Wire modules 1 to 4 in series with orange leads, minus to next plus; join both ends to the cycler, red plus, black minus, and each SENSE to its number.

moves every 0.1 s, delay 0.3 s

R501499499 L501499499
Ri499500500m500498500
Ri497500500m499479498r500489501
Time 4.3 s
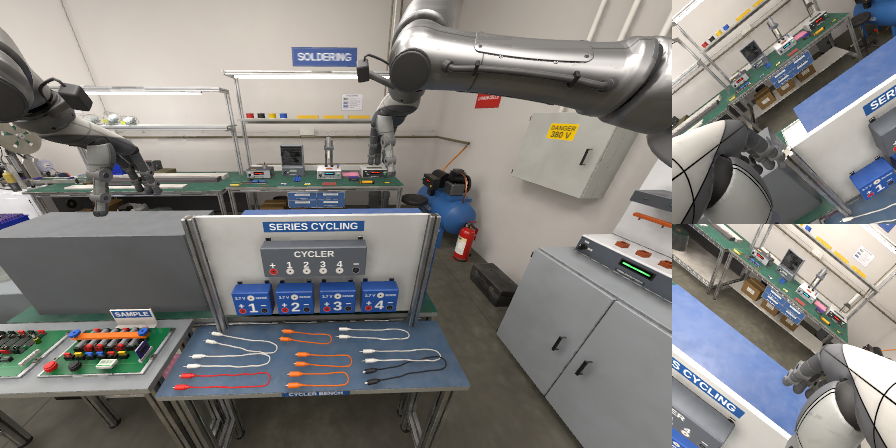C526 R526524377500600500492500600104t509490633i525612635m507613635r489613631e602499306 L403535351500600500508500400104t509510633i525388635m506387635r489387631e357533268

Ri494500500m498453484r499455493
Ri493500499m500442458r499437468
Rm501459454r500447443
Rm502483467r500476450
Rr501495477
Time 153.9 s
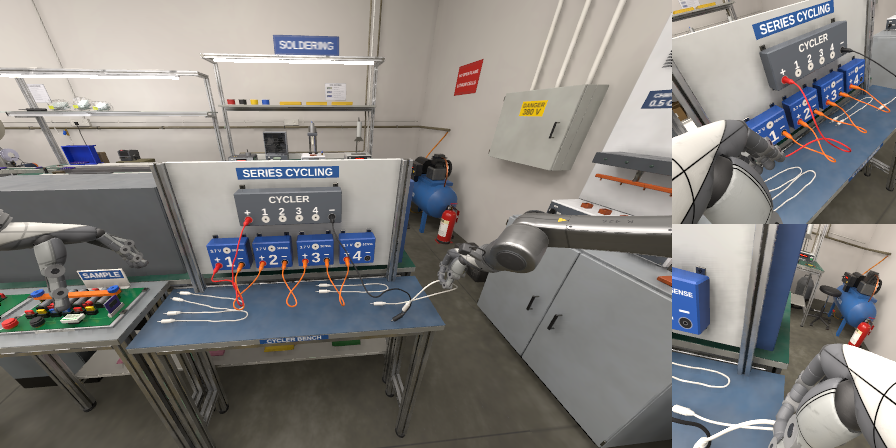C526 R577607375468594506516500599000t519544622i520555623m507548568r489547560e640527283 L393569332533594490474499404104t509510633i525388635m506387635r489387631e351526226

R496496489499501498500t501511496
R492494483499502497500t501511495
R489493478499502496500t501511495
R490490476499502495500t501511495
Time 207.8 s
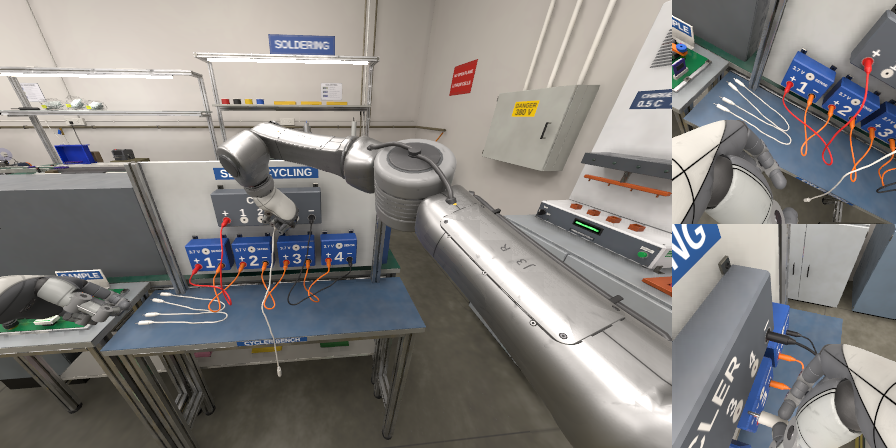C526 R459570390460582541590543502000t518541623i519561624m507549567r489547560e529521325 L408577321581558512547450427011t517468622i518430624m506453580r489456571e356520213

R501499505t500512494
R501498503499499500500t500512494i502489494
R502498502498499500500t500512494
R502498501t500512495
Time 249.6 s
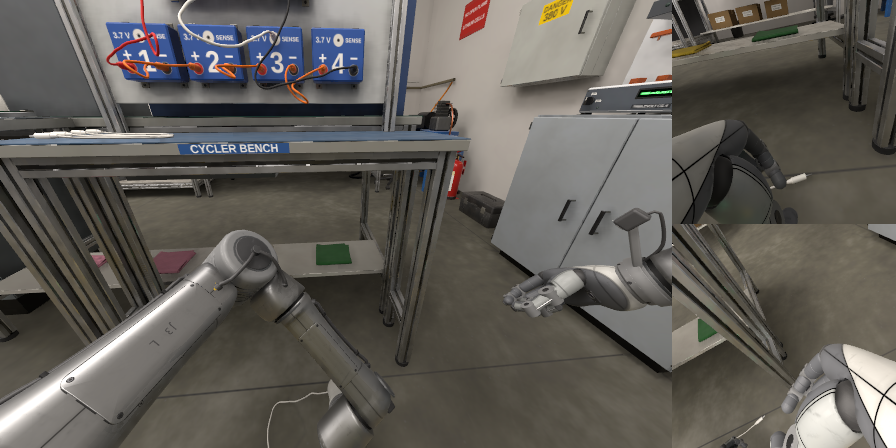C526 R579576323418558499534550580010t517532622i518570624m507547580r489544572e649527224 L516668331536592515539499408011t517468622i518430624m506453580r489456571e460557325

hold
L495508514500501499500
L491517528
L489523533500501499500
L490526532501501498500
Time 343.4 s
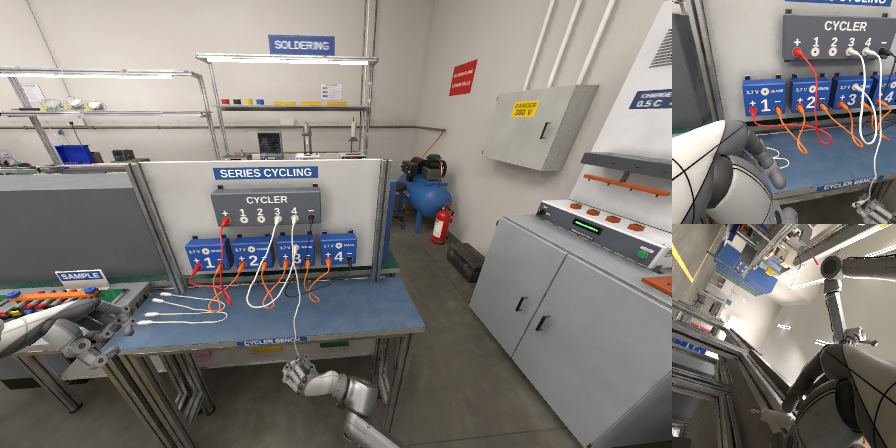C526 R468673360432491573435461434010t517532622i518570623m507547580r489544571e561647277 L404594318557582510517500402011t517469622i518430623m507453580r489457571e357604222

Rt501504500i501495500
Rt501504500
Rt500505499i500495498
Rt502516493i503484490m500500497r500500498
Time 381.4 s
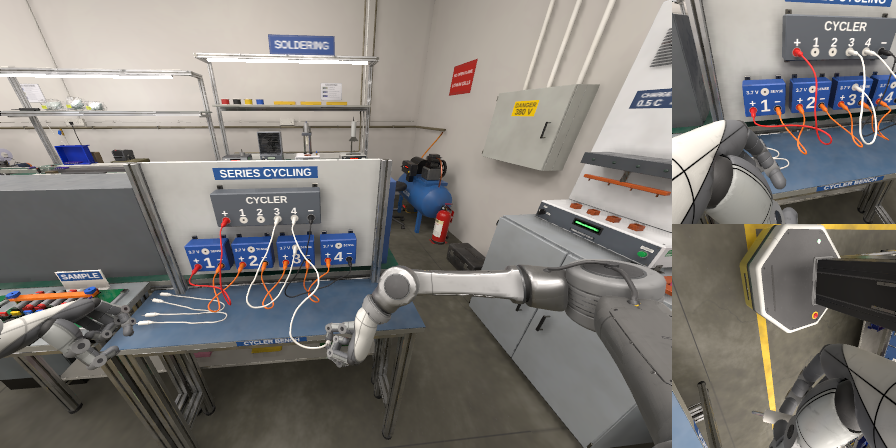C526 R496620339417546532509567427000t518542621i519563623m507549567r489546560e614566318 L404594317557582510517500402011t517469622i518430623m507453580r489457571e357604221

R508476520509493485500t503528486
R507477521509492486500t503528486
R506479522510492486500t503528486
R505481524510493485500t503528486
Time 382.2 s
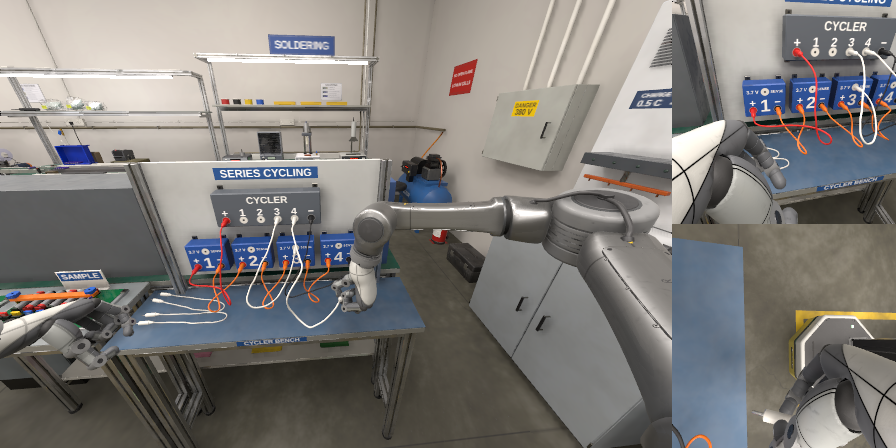C526 R504601358437571531556570456000t518542621i519563623m507549567r489546560e598536326 L404594317557582510517500402011t517469622i518430623m507453580r489457571e357604221

R501490529510493485500t503528486
R500492529510493486500t502528486
R499494529510493486500t502528486
R499497529510493485500t502528486e468489504
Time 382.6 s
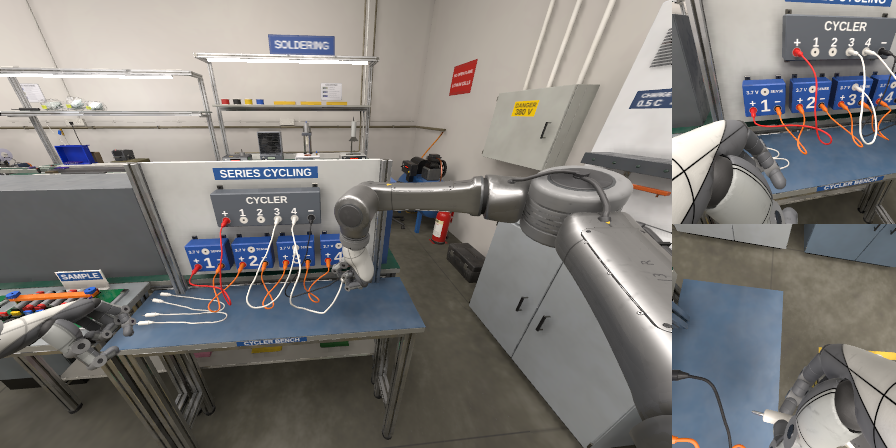C526 R505597371449578535574561473000t518542621i519563623m507549567r489546560e587529328 L404594317557582510517500402011t517469622i518430623m507453580r489457571e357604221

R498498529510493486500t502528485
R497499528510493487500t502528485i506473481
R497500525509494488500t502528485
R498501521506496491500t502528485
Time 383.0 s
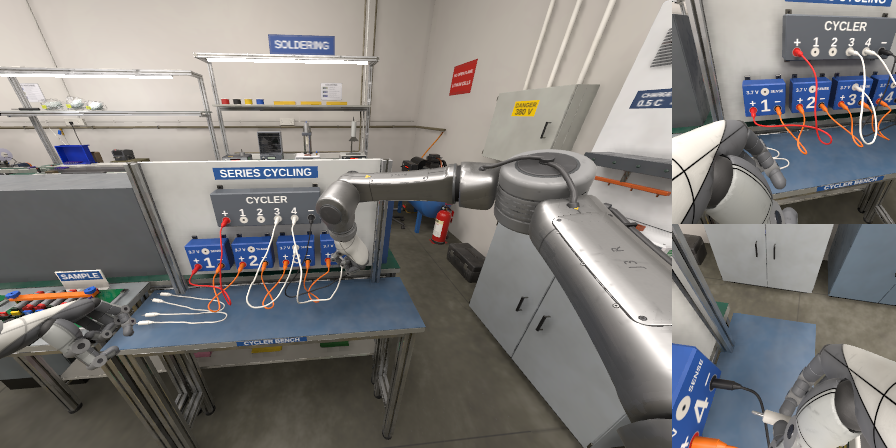C526 R505596382460582541587548488000t518542622i519562622m507549567r489546560e578525329 L404593317557582510517500402011t517469622i518430623m507453580r489457571e357604221

R499501515504497495500t503528485
R500500508t502527487i505474483
R500499502501500499500t502524489i505477485
R501499499t501518492i504481489m500500499r500501499
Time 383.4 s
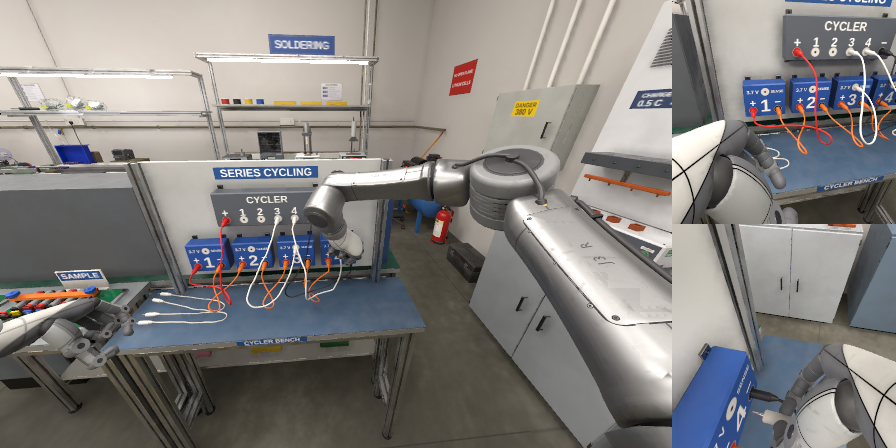C526 R504597393469583546594535499000t518542622i519562622m507549567r489546560e568524331 L404593317557582510517500402011t517469622i518430623m507453580r489457571e357604221

R501499499501500500500t500513495i502486493
R501499499t500512495i503487493
Rt500513495
Rt500513495m500500501r500500501
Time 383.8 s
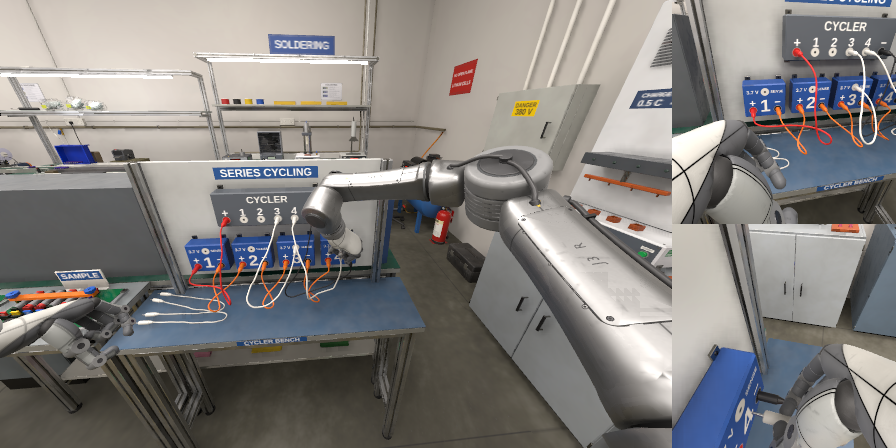C526 R504597395470583547594534501000t518542622i519563623m507549567r489547559e566524331 L404593317557582510517500402011t517469622i518430623m507453580r489457571e357604221

Rt500513495
Rt500513495
Rt501513495
R501499501499501500500t500512495i500488494
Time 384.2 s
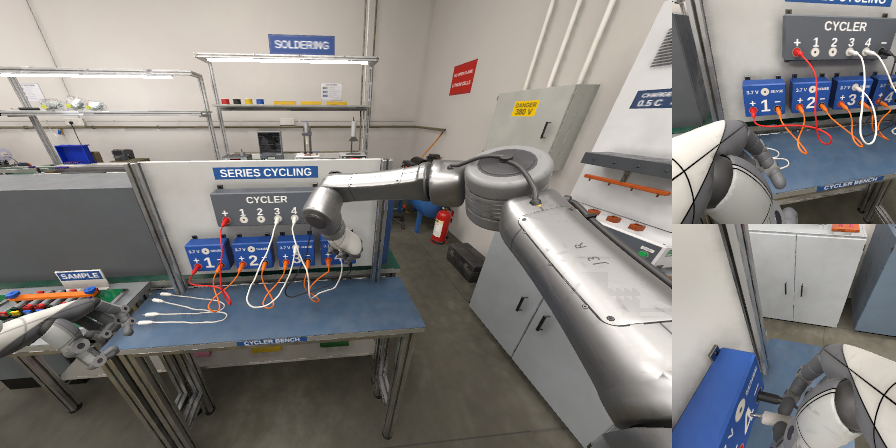C526 R504597395470583548594534501000t518541622i521563623m507549567r489547559e566524331 L404593317557582510517500402011t517469622i518430623m507453580r489457571e357604221

R500498504498504500500t500511495i500489494
R500497506498505500500t500510496i501490495
R500498506t500510496
R501499504t500510496
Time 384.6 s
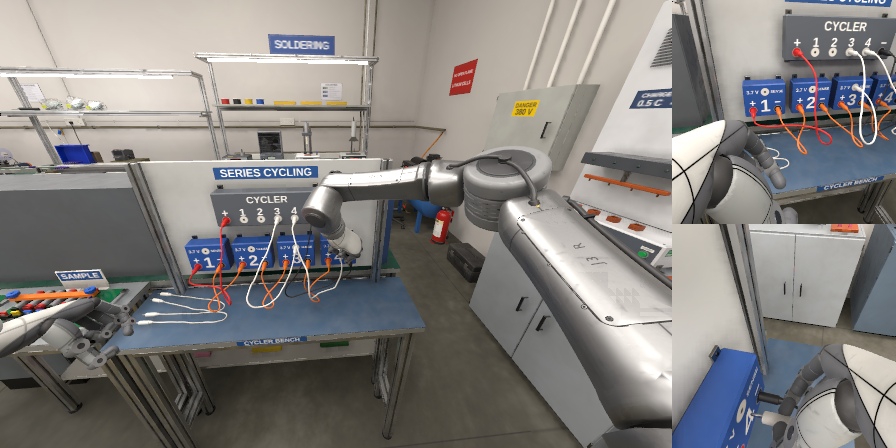C526 R504597395470583547594534499000t518541622i519563623m507549567r489547560e566525331 L404593317557582510517500402011t517469622i518430623m507453580r489457571e357604222

R502498503499500500500t500509497i501491496
R501498502t500509497
R501499501t500509497
Rt500509496
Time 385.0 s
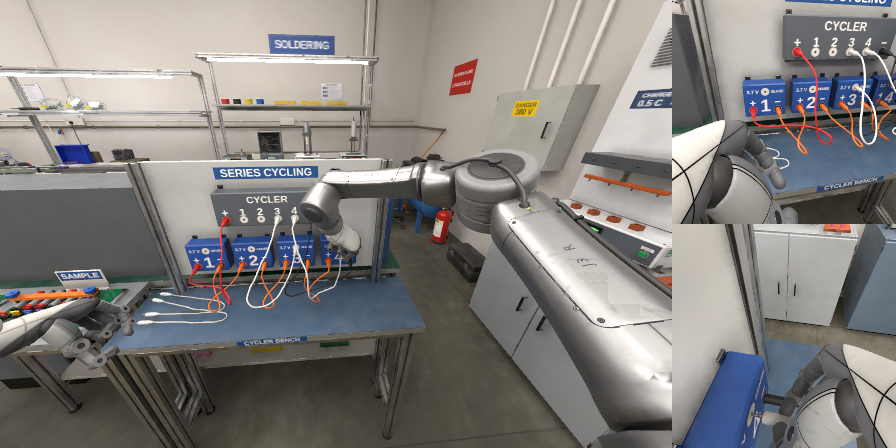C526 R504596398472584547594534495000t518541622i519563623m507549567r489547560e563526331 L404593317557582510517500402011t517469622i518430623m507453580r489457571e357604221

Rt500512496i502490495r500499500
Rt501514494i503488493
R502499500500499500500t501517493i503485492
R502499501500496500500t501518492i503483491
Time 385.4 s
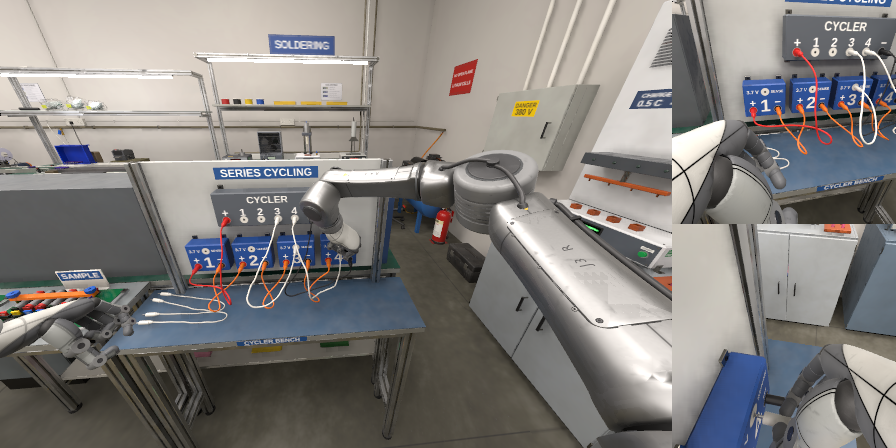C526 R504596398472584546594534495000t518540622i519563623m507549567r489547560e562526332 L404593317557582510517500402011t517469622i518430623m507453580r489457571e357604222

R502500501501496500500t502520491i503482490
R502500501501498500500t502520491
R501499501t502520491
R501499502t502520491
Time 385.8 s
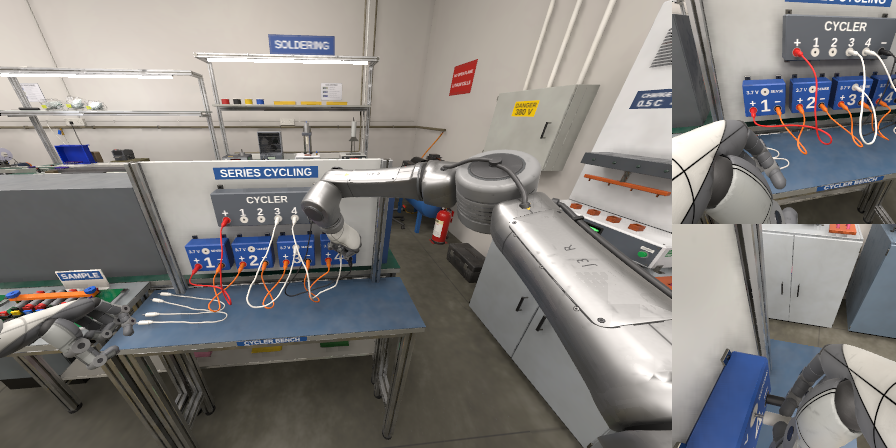C526 R504596399471584545594533498000t518541622i519562622m507549567r489546560e563526332 L404593317557582510517500402011t517469622i518430623m507453580r489457571e357604222

Rt502520491
R501500502t502520491
R501500502t502520491
R501500502t502520491
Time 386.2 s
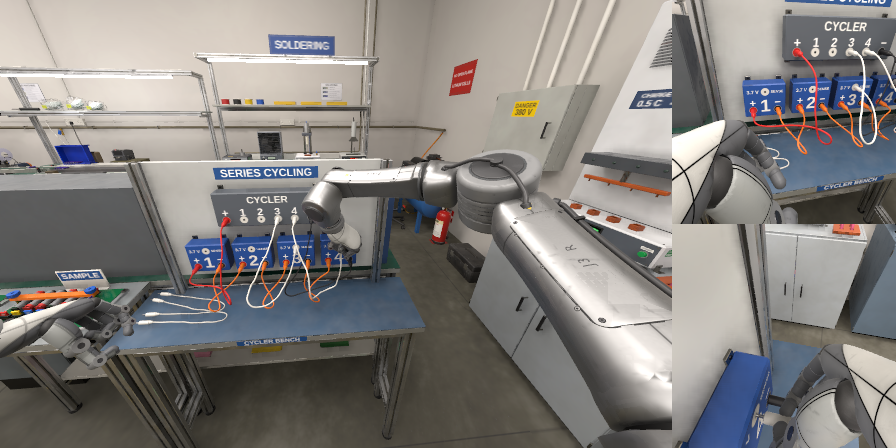C526 R504596399471584545594533500000t518541622i519562622m507549567r489546560e563526332 L404593317557582510517500402011t517469622i518430623m507453580r489457571e357604222

R501499502t502520491
Rt502520491
Rt502520491
Rt502520491
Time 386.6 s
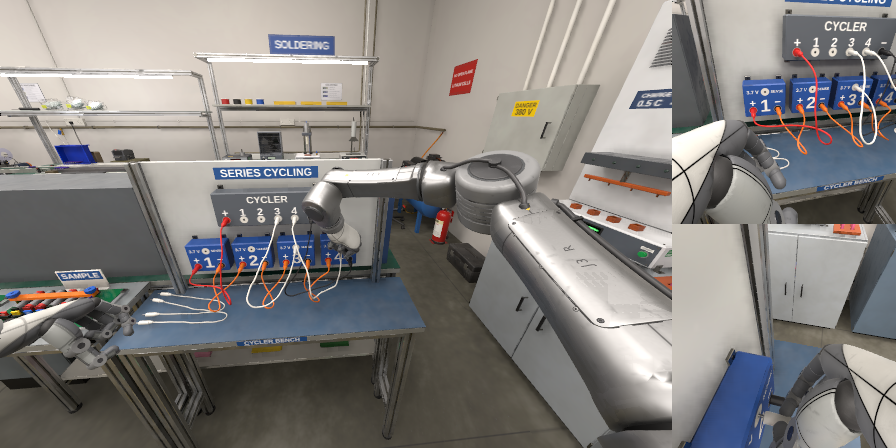C526 R504596400471584545594533500000t518541622i519562622m507549567r489546560e563526332 L404593317557582510517500402011t517469622i518430623m507453580r489457571e357604222

Rt502520491
R501500501501499501500t502527486i505476484
R501500501502498501500t503529484i506474482
R502500501502498500500t503530484i506473482
Rt503530484
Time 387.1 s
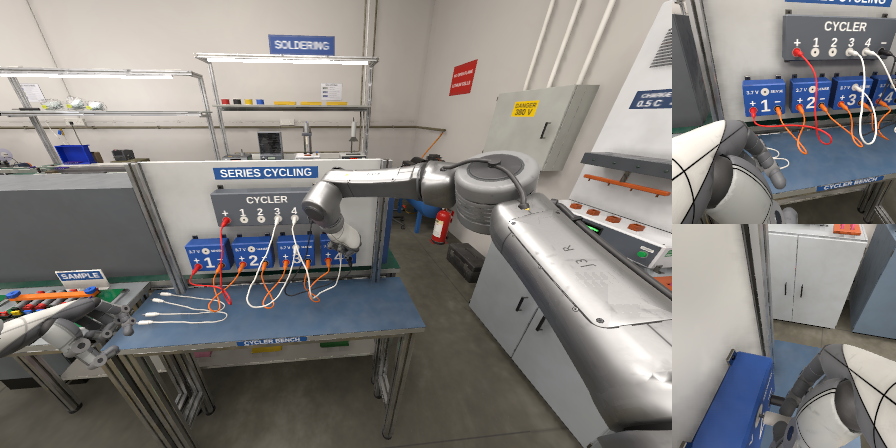C526 R504596400470584545594533500000t518541622i519562622m507549567r489546560e563526332 L404593317557582510517500402011t517469622i518430623m507453580r489457571e357604222

Rt503530484
R501500502t503530484
R501500503t503530484
R501500504t503530484
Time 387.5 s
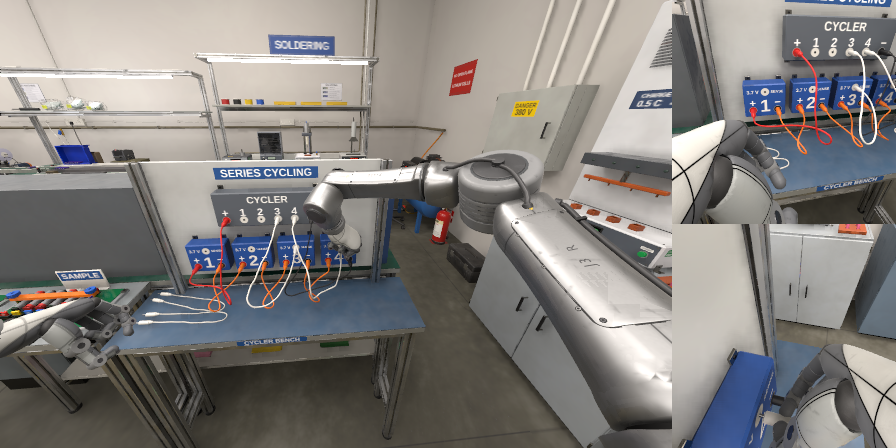C526 R504596400469583546594534502000t518541622i519562622m507549567r489546560e564526332 L404593317557582510517500402011t517469622i518430623m507453580r489457571e357604222

R501500505t503530484
R501500505t503530484
R501500506t503530484i506474483
R501500507t503530484
R501500506t503530484
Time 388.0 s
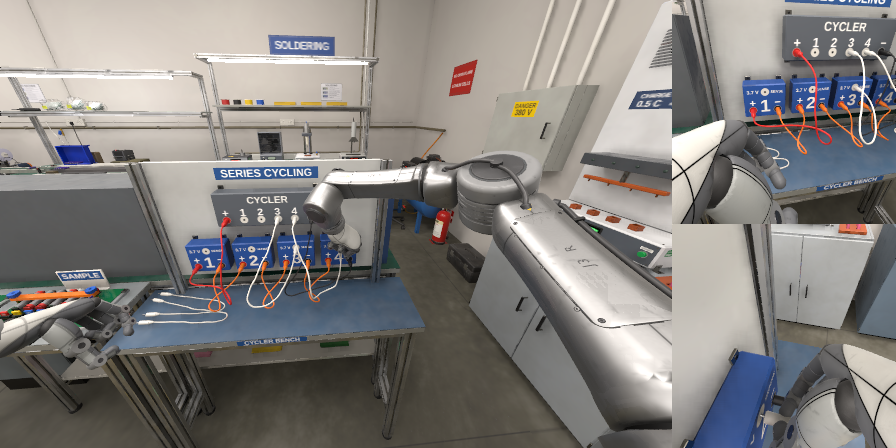C526 R504597401469583546594534502000t518541622i519562622m507549567r489546560e564526332 L404593318557582510517500402011t517469622i518430623m507453580r489457571e357604222

R501499505t503530484
R501500506t503530484
Rt503530484
Rt504530484
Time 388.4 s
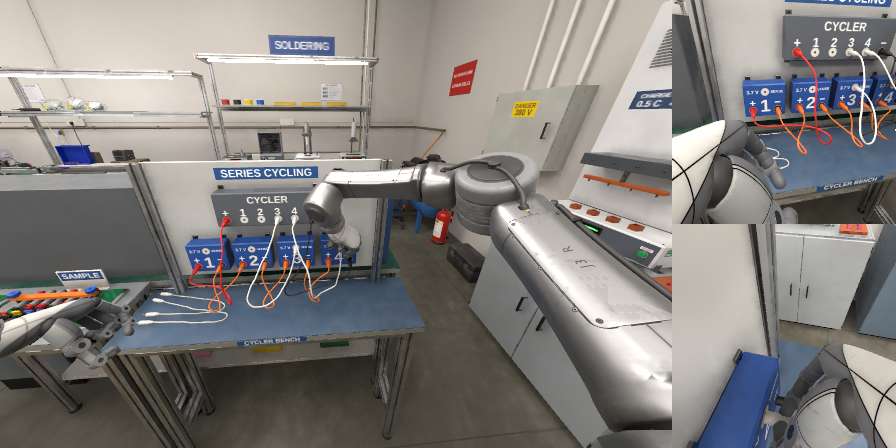C526 R504596402469583546594534503000t518541622i519562622m507549567r489546560e563527332 L404593318557582510517500402011t517469622i518430623m507453580r489457571e357604222

Rt504530484
Rt504530484
R501500504t502518493i503484492 L501499500
R501500500t500502500i500498500 L502498500500501498500
R501499498t500499500i499500500 L502496500500501496500
R501499498i498500500 L502494499499501495500
R501499497t500500499i500500499 L503493498499502495500
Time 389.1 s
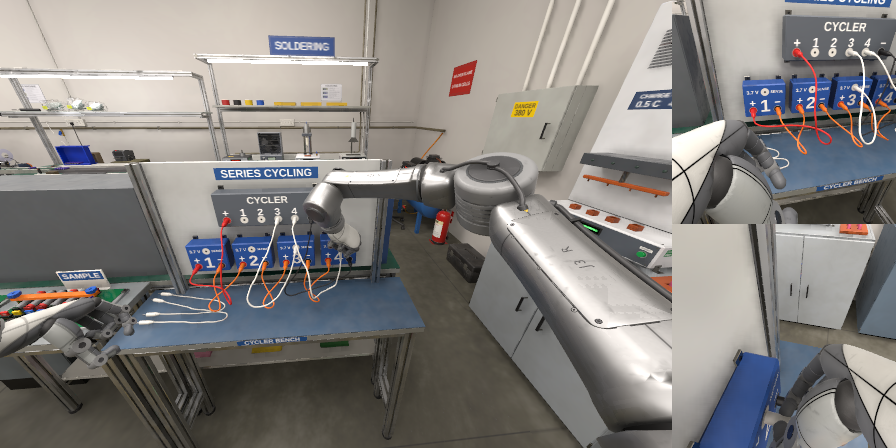C526 R504596402469583546594534502000t518541622i521562622m507549567r489546560e563527333 L404593318557582510517500401011t517469622i518430623m507453580r489457571e357604223

R501498496t500500499i500501499 L503493498500502494500
R502495494t499497499i499504499 L503493498500502494500
R504490489t499493500i499507500m500499505r500498505 L503492498500502494500
R507486482500498500500i499506501m500498508 L503492498499502494500
